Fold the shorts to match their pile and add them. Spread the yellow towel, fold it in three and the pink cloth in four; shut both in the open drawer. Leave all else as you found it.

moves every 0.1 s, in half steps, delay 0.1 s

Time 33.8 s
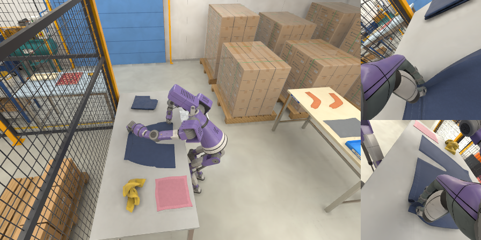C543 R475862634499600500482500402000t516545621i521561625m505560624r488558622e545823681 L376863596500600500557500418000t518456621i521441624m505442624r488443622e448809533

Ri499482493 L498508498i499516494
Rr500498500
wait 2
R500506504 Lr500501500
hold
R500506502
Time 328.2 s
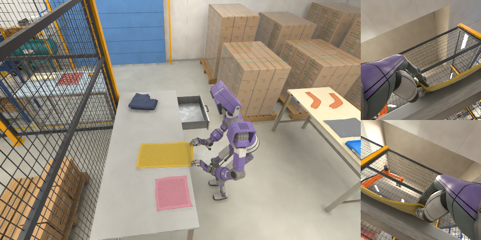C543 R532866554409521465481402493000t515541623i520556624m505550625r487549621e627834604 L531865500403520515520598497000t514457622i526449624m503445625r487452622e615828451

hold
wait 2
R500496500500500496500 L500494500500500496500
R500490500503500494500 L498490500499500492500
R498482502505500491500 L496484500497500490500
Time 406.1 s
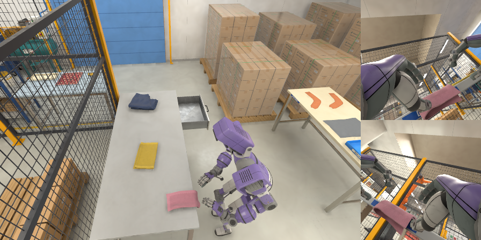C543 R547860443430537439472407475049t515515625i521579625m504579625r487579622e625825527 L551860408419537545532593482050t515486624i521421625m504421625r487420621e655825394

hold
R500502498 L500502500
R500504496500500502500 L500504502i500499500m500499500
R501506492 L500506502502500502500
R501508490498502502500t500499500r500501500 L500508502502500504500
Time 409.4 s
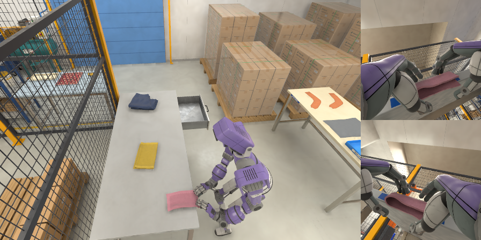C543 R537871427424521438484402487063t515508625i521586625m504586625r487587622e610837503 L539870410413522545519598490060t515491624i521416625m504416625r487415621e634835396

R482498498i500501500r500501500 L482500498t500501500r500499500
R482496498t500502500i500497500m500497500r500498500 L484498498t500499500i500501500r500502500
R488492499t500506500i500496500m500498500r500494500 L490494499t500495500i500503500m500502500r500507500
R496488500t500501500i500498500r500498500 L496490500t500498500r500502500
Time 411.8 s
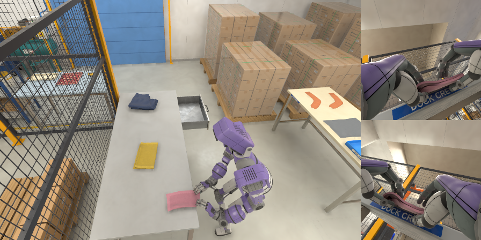C543 R536865427424521438484402487028t515525625i521568626m504569625r487569622e613836506 L538864409413521544519598490018t515468624i521437625m504435625r487439622e637834397

Lt500501500
R500498500
Rt500501500m500499501r500499500 Lt500501500i500499500
R500498502 L500498500r500499500
Rt500501500i500498499m500499500 Lt500501500m500499500r500497500
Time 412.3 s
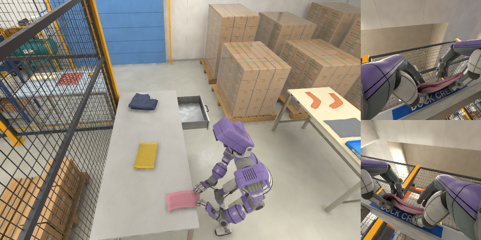C543 R536864427424521438484402487028t515525625i521568626m504568625r487569622e613836506 L538864409413521544519598490019t515470624i521436625m504436625r487441622e637834397

R500498500t500502500m500498500r500498500 L500498500t500502501i500498501r500494500
R500498500t500501500 L500498500502498500500t500500501r500496500
R500498500t500503499i500499500m500499500r500494500 Lt500497500i499500500r500501500
R500498500t500510498i500495499m500497499r500494500 L500498500t501491498i500505499m500503500r500504500
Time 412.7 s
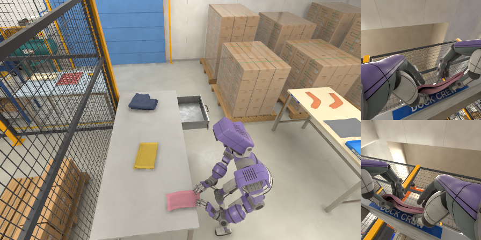C543 R536864427424521438484402487024t515527625i521566625m504566626r487567622e613836507 L538864409413521544519598491022t515471625i521434626m504435625r487436622e638834398

R500498500t500504500i500497501m500496500r500497500 Lt502484495i500509497m500505499r500504500
R500498500t501508498i500497499m500497499r500498500 Lt502478492i500513496m501507498r500503500
Rt500498501i500500501m500498500r500501500 Lm501506498
Rt500505499i500496499m500498499r500496500 Lt501487495i499508498r500502500
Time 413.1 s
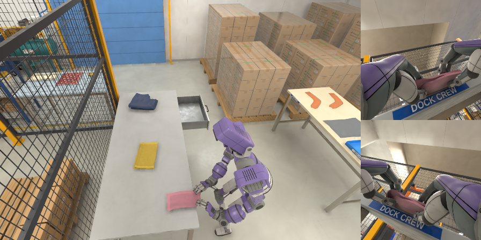C543 R536863427424521438484402487013t516535623i521562625m504563625r487562622e614836507 L538863409413521544519598491006t516460622i521441624m504439624r487440622e638834398

Rt501512497i500492498m500496499 L500498500t501483493i499510497m500505498
R500498500t500500501i500497501m500497501r500498500 Lt502478490i499513496m500507498r500502500
Rt500505499i500497500m500498500r500497500 Lt502476489i500514495m500508498
Rt501516494i499490496m500495498r500496500 Lr500502500
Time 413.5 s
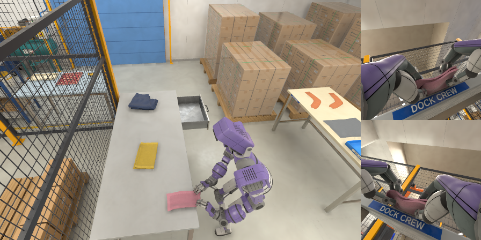C543 R536863427424521438484402487007t516537624i521559625m504560625r487559622e614836507 L538863409413521544519598491004t516460622i521442624m504441624r487442622e638834398

Rt503526488i499484493m500492496r500495500 Lt502476488i499515494m500508497r500502500
R498500500t503526487i499484493m500492496 L498500498t502475488i498516494m500509497r500502500
Rt503526487m501492497
R498498500 Lt503474488r500501500
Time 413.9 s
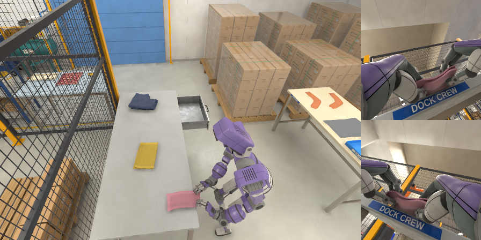C543 R536863427424521438484402487003t515540623i520558625m503558624r487554622e614836507 L538863409413521544519598491003t516460623i520442624m504442624r487445622e638834398

Ri500483493 L500498500t503473487i500517493r500502500
Rt503526487m500492497 Lm501509496
L500500500
Rm500491497
Rt503527487r500499500
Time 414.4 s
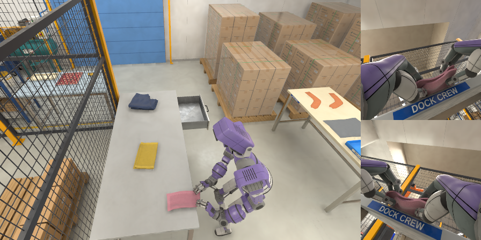C543 R535863427424521438484402487002t516540623i521557625m504558624r487554622e614836507 L538863409413521544519598491003t516460623i521442625m504442625r487446622e638834398

Ri499482493
hold
Rm501491496
Rt503528486i499482492r500499500
hold
R498496500500500498500 L500498500500504498500
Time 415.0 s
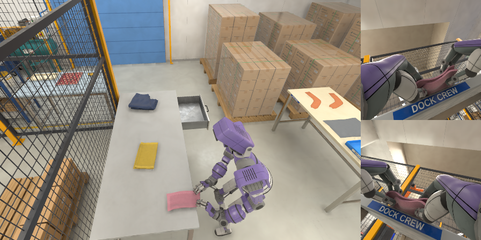C543 R536863427424521438484402487002t516540623i520557625m504558625r487553622e614836507 L538863409413521544519598491003t516460623i521442625m504442625r487446622e638834398

R498490500501500494500 L498494500498508498500e504500478
R496484500503502492500 L496490498496510496500
R492480499503502488500 L496486498497512494500
R488474499501500486500 L494484497495516493500
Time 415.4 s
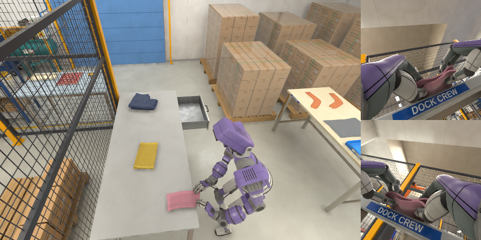C543 R535861427425524439480403486002t516540623i520557625m505558625r487552622e615835508 L537862409415523548520597489003t516460623i521442625m504442625r487446622e639834394

R486472499502500484500 L490482497493518491500
R482472498502500482500 L486478497493516489500
R480470498502500482500 L486478497493516489500
R476470497502500484500 L486478497491516489500
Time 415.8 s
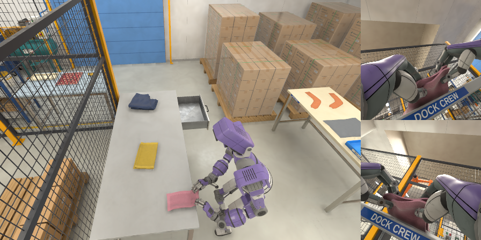C543 R532856427428534439469406485002t515540623i520557625m505557625r487552622e618834511 L535858409423531556525595482003t516460623i521442625m504443624r487447622e639833386

R472472495502500484500 L482476496491516489500
R470472495502500484500 L479474494489514489500
R472474497502500484500 L477474493489514489500
R474476497500500484500 L474474495487512489500m500508497e477488437
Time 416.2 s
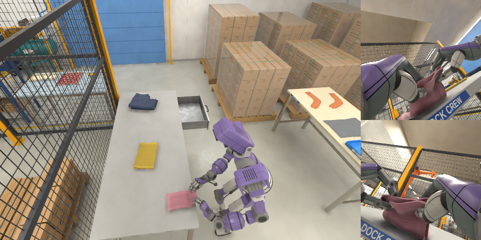C543 R527850426433544440457411483002t515540623i520557625m505557625r487552622e619834510 L532853408433541562530591472002t517460623i521442625m504443624r487447622e637832376

R474478497502502484500 L473474493487512489500e471484435
R474480497502502484500 L473476493487510489500e469482436
R476482497502500484500 L471476493487506487500e468480440
R476480497502500482500m500491496 L472476495486504484500
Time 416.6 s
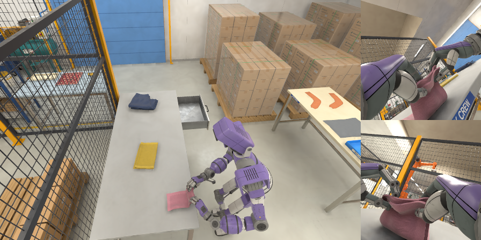C543 R521846425439552440446417483002t515540623i520557625m505557625r487552622e620835505 L526848407443552563535585461002t517460623i521442625m504443624r487447622e631829362

R478480498502500482500 L474476497486502484500
R480482498502500484500 L474478497486500484500
R482484500502500484500 L474478497486500484500t503472486
R482486498502500484500e499506454 L476480497486498484500r500501500
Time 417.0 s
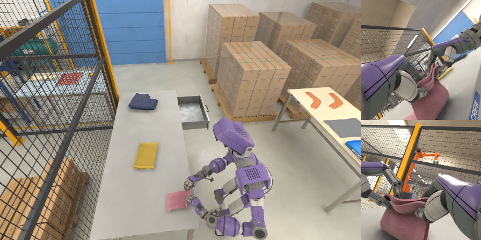C543 R517842424446560441436425481002t515540623i520557625m504557625r487552622e619836499 L521844407451565558544576452002t516460623i521442625m504444624r487447622e624823349

R482488498502500484500e495504453 L478482498486498484500
R482490498502500484500e486504464 L478484496488498483500i499517493
R482494498502502482500e481504474 L476488495490498483500
R482498498504502482500e474506481 L476492497490496481500
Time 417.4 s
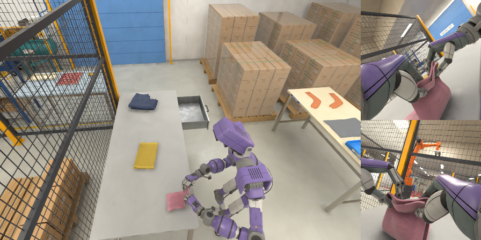C543 R513840424454567441428434481002t515540623i520557625m504557624r487552622e617837490 L516840406459576550553565445002t516460623i520443625m504444624r487447622e613812335

R482496498502500482500e467506490 L478494498492496481500t503472486
R482500498502500482500e462504500 L480498498494494481500
R482504498502500480500e459504504 L482502498492492481500
R482506498504500480500e460502502 L482504498492492481500
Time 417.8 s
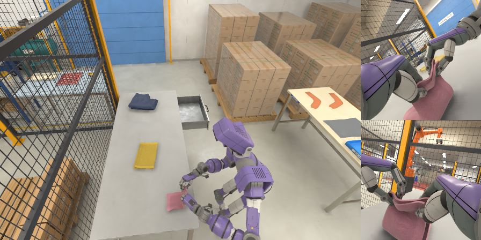C543 R509839423464574443419445480002t515540623i520556625m504557624r487552622e610838488 L512839405469584544563553443002t516460623i519443624m504444624r487447622e602804330

R484506498504500482500e462502500 L484506498494490483500
R484506498502500482500e462502500 L484506498494490483500
R484508498502500482500e462502502 L484508498492490483500
R484508498502500482500e462500502 L484506498492488483500
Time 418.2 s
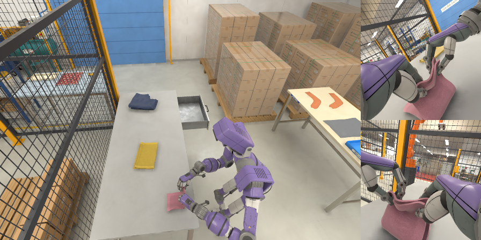C543 R506841423475579444412457479002t515539623i520556625m504557624r487552622e602839488 L509841405477590538573541445002t516460623i519443624m504444624r487447622e598806332

R486510499504498484500e463498504 L486510499492488483500m501508497
R486512499504498484500e463496506 L486510499492488483500
R484510498504500484500i500483493e461496508 L486512499492488483500
R484510500502500484500e461496506 L486510499494490485500
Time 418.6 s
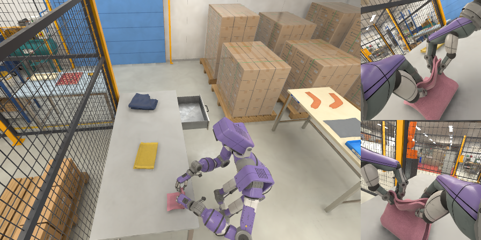C543 R503844422486583446408469477002t515539623i520556625m504557624r487552622e594838489 L506843405486594531582528450002t516460623i519443624m504444624r487447622e593809335

R484510500502500484500e461494506 L486512499494490483500
R484510498504500484500e459492508 L484510498492488483500
R484510498504500482500e457490507 L484512498492488483500
R484512498504500482500e457490505 L484512498494488483500
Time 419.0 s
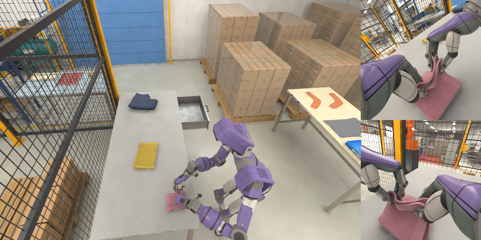C543 R500846422495585447405481477002t515539623i522555625m504557624r487552622e585837490 L503845404496597525589515456002t516460623i519444624m504444624r487447622e587811339

R484510498506498485500e457488505 L484510498496490483500
R482510498508498485500e457486505 L484512498496488483500
R482510498508498485500e457484503 L482512496498488484500
R482512498508498485500e457484503 L482512496500488484500
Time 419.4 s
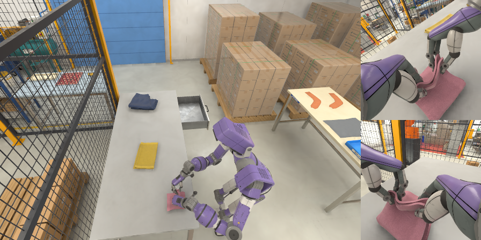C543 R497848421507587451403494476002t515539623i522555625m504557624r487552622e576834491 L499848404506597522593502464002t515461623i519444624m504444624r487447622e581811343

R484512498510498485500t504530486e456482501 L484512496500486484500
R484512496511498487500e456480499 L484512496500486484500
R484512496511496487500e456478499 L482512496501484486500
R484512496513496487500t504530485i498483493m500491496r500499500e456476497 L482514496501484486500
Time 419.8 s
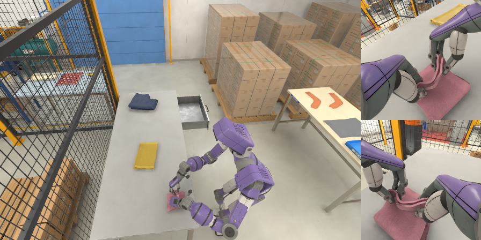C543 R494851421517589457403506475002t515539624i522555625m504557624r487552622e567831491 L496851403516596523596490473002t515460623i519444624m504444624r487447622e576812347

R484512498513496487500e456476495 L484514496501486486500t504471486
R484512496513496487500e458474494 L484512496503486486500
R484512496513496487500m501491496e461474492 L486514497503484486500
R486510499511496491500t504531485e467474492 L486512497503486488500
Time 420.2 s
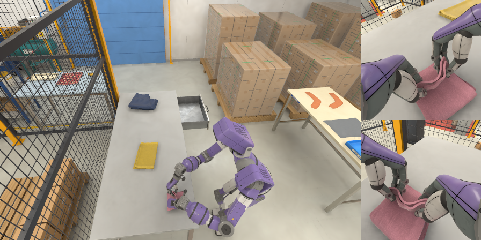C543 R491854420527590466405518473002t515539624i521555625m504556624r487551622e557825490 L493854403524593527597480484002t515460623i519444624m504444624r487447622e571812351

R488510499511498493500e470476495 L488510497503488490500i501516493
R490506499509498493500e474480497 L492506497503492492500r500501500
R494506499507498495500i499483492e482486500 L496506498500494496500
Rr500499500 L496502500500496498500
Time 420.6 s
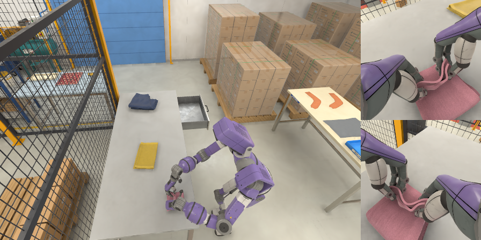C543 R489856420533590473407526473002t515539624i521555625m505556624r487551622e551820489 L491856402528590532596473492001t517460624i522444624m504444624r487448622e569812353

Rm500490496
hold
hold
R496502502500502496500 L496500498500500496500
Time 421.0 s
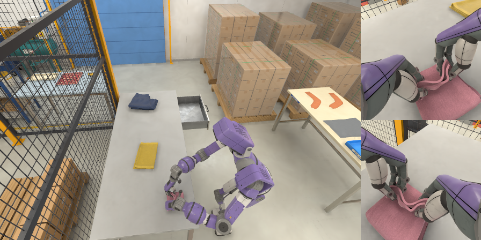C543 R488856420534591475408527473002t515539624i520555625m505556625r487550622e549819489 L490856402528590533596472494001t517460624i523444624m504444624r487448622e568812354

R492502501503502490500 L494502497499498492500
R490500501503502488500 L490502497499498490500
R490500501503502490500 L490502495499498490500
R490502501503502490500 L490500495499498490500
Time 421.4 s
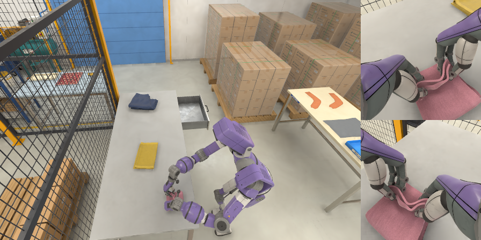C543 R487856420540588475409534475002t515539624i520555625m505556625r487550622e547817487 L489856402533588533594467495001t517460624i523444624m504444624r487448622e566811355

R490500501503502490500 L490500495499498488500
R488500503503504488500 L489502493497498488500
R486502502503502488500 L487502493497498490500i497515494
R479502504t503523490i500488495m500494497r500502500 L481502492499500494500t501479491i497511496m500506498r500498500
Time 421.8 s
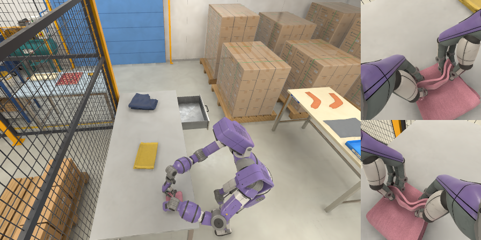C543 R485856420547585476412542477002t515539624i521555625m505556625r487550622e544814484 L487856401540585533591459496001t517460624i523445624m504444624r487448622e561809358

R474500503502502498500t501509497i500497499m499499499r500506500 L477500491498500496500t499493497i498503499m500500499r500494500
R470498503t500493500i500508500m499507500r500512500 L473498491t498510501i499492501m500492501r501490500
R468498503500500500500t500497500i499503500m499502500r500507500 L471498489t498505501i499497501m500497501r500494500
R472492501t499490500i499508500m500507500r500508500 L471492491t498511501i499493501m500493501r500492500
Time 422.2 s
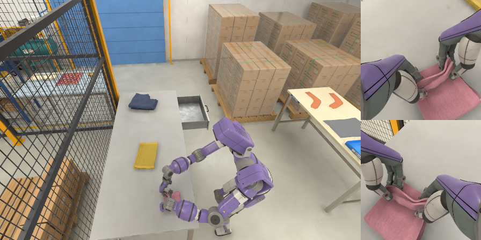C543 R480856420548584477413544478008t515536624i521559625m504560625r487559622e540809480 L482856400543584533590456497010t516464624i521439625m504439625r488441622e556806362

R476484497t500495500i500504500m500502500r500503500 L474484495500500502500t499505500i500498500m500498500r500497500
R486478500502500504500t500492500i500508500m500507500r500508500 L486478497500502504500t500508500i500493500m500493500r500492500
R498474502503498506500t500489500i500510500m500510500r500509500 L499476494497504506500t500510500i500490500m500490500r500490500
R504476502503498508500t500489500i500511500m500511500r500510500 L503478492497504508500t500510500i500489500m500489500r500490500
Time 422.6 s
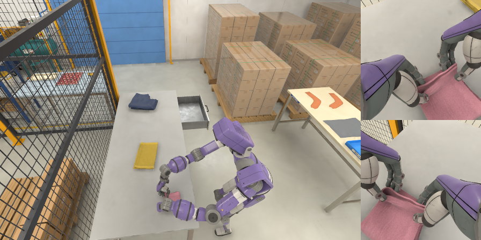C543 R475853421547585477412543478023t515528624i521566625m504566625r487566622e537804478 L478853399541585532590458496024t515473625i521434626m504434626r488434622e552803364

R506480505503498510500r500508500 L505482494499506510500r500493500
R506482505501498510500 L504484496499506510500r500496500
R506482503501498510500 L504484496497506510500
R508484503503498510500 L505484494497506510500
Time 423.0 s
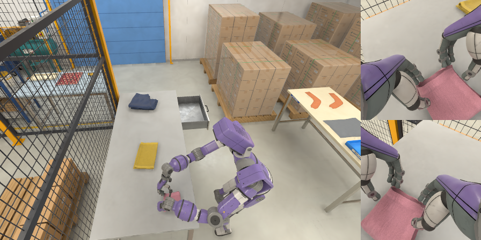C543 R476848421541589479410536477041t515519624i521575625m504575625r487575622e538807481 L478849398536589529593464493042t515481624i521425626m504425626r487424622e555803361

R508484503503498510500 L505486494499506508500
R506484503503498510500 L505486494499506508500
R508486505503498508500 L503486494497506510500
R510488503503498508500 L505486494497506510500
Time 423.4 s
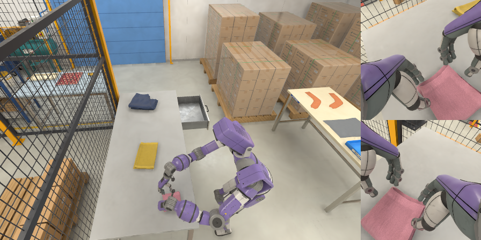C543 R478845422534592482407529477042t515519624i521576625m504575625r487576622e540809484 L479846396531591526595470489042t515482624i521424626m504424626r487424622e557804357

R508488503503498510500 L505486494499506510500
R508488503501498510500 L505486492499504510500
R510490503501500510500 L507486493497504510500
R510494501503500508500 L507488493497506510500
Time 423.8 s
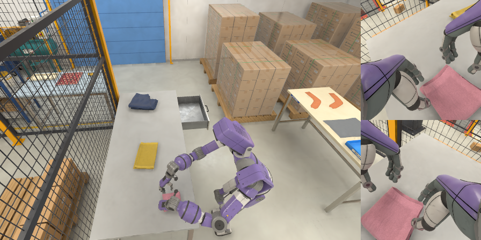C543 R479842423527595484406523476042t515519624i521576625m504575625r487576622e541811487 L480843395525594523596478486042t515482624i521424626m504424626r487424622e560804354

R512494501503498508500 L507488491499506510500
R512494503503500510500 L509488491499506508500
R514496503503500510500m500501500r500501500 L511488491497504510500
R516494502503500510500 L513488491497504510500
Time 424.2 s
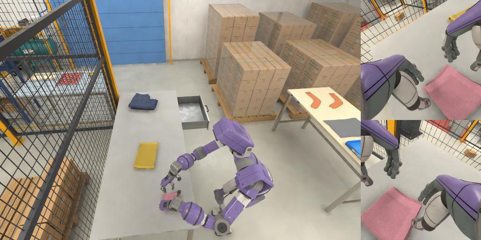C543 R481841424519597486404516477042t515519624i521576625m504575625r487576622e543813489 L481840393519596521597484482042t515482624i521424626m504424626r487424622e563804351

R518494502503500508500 L513488489499504510500
R520496504503500508500e506506517 L513488489499506510500e521494476
R520496504503500510500t500499500i500501500m500501500 L515490488499506510500
R520496502503500510500 L517490488499504510500
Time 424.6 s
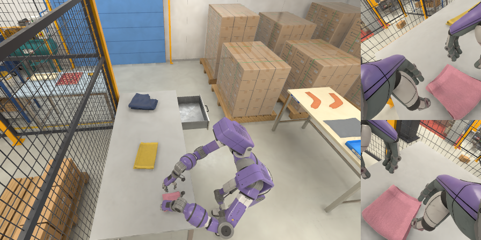C543 R485840424512599488403509477042t515518624i521576625m504576625r487576622e546816492 L484837390512598518597492479042t515482624i521424626m504424626r487424622e568804346

R524496503503500508500r500501500 L519490488499504510500
R524496503503502508500 L519490488497504510500
R524498505503502508500t500499500 L519490488497504510500
R526498505503500508500 L522490486499504510500
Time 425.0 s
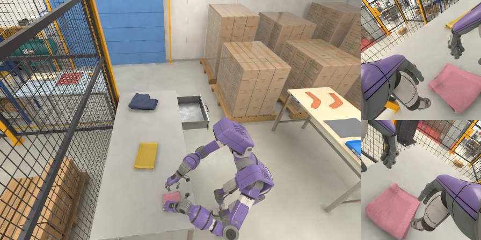C543 R490839425505599490403502478044t515518624i521576625m504577625r487577622e548818495 L488835387505599516597499476042t515482624i521424626m504424626r487424622e574804341

R528496503503500508500t500498500i500501500m500501500r500501500 L524490486499504510500
R530498503505502511500 L526492487499506510500
R530498503505502511500i500502500m500502500r500501500 L526492487499506510500
R532498503503502508500 L526492485499504510500
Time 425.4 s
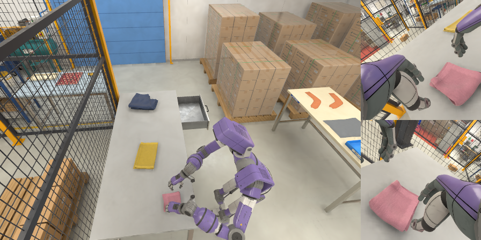C543 R496839426497600493402496479046t515516624i521577625m504578625r487578622e552821497 L493833385498599516596507472042t515482624i521424626m504424626r487424622e581803336

R532500503503502508500t500499500r500501500 L526492485497502508500
R532500503503502508500 L526494485497504508500
R532500503503502508500t500499500i500501500m500501500r500502500 L526494485499504510500
R532498503503502506500 L526494485499504510500
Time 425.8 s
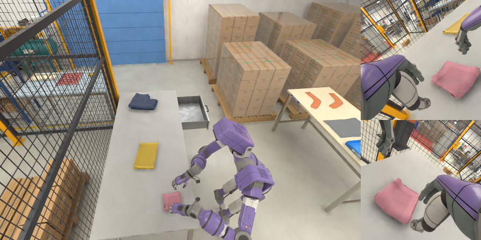C543 R502838427490599495403490480048t515515624i521578625m504579625r487579622e555823499 L498831381491599514594513469042t515482624i521424626m504424626r487424622e588801331

R530500501503502506500 L526496487499502508500
R518500500 L515498492500502504500
hold
L498500500500500500500
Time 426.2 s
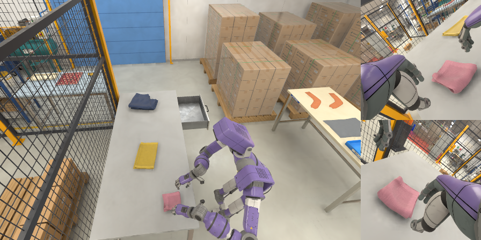C543 R507838427486599497403486481049t515515624i521579625m504580625r487580622e558825499 L502831379486598514593517468042t515482624i521424626m504424626r487424622e595798327

hold
Rt500499500
R496502496500502502500
R493504487500502504500t500498500i500501500m500501500r500501500
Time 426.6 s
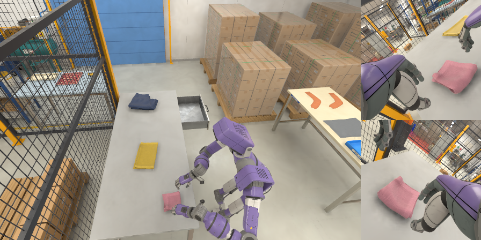C543 R507838427486599497403486481050t515514624i521579625m504580625r487580622e558825499 L502831379486598514593517468042t515482624i521424626m504424626r487424622e595798327

R490506479500504504500 L500500500
R487510472499506506500t500498500i500502500m500502500r500502500e494498477
R485514468499508508500e495500473
R484520466499508508500t500498500i500502500m500502500r500502500e499502470
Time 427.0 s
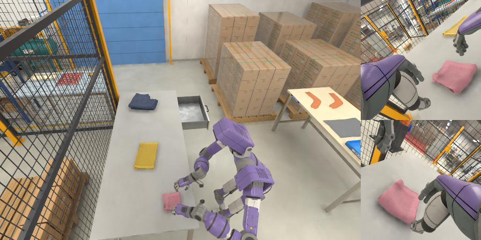C543 R504840422482598498403482485053t515513624i521581625m504581625r487582622e557825495 L502831379486598514593517468042t515482624i521424626m504424626r487424622e595798327

R486526464497506508500
R489528469497504506500 L500498500
R495536473
R496540477500502502500
